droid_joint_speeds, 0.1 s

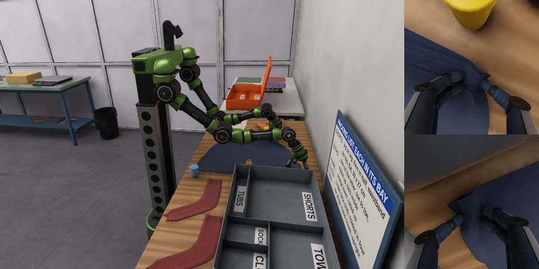R joints -3 45 52 -13 -61 -158, 780 -208 18, -3 2 -100, -96 29 3, 29, tips 0 -23 146, 12 24 147, -12 24 147. L joints -6 25 86 -16 -76 -155, 667 190 19, -3 -1 -100, 94 35 -3, 30, tips 0 25 145, 12 -24 147, -12 -22 147. Torso joints 537. Base. Camera 582 -1506 849, -22 88 -42, 97 22 -5

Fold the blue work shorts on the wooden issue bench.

[0.00, -0.05, 0.09, 0.00, -0.04, -0.01, 0.84, 0.000, 0.014, 0.000, 0.000, -0.015, 0.000, 0.000, -0.015, 0.001, 0.00, -0.03, 0.05, 0.00, -0.02, 0.00, 0.83, 0.000, -0.013, 0.000, 0.000, 0.012, 0.000, 0.000, 0.013, 0.000, 0.000, 0.000, 0.000, 0.00]
